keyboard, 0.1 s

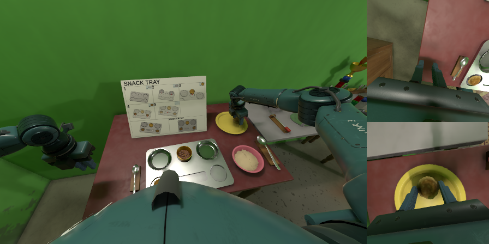R 327 521 520, 33 94 10, 28 0 -96, 53. L -351 437 194, 0 100 1, 99 0 17, 22. Base. Camera 549, 0 72 69, 100 0 0

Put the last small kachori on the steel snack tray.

R> a6 r12 s11 x2
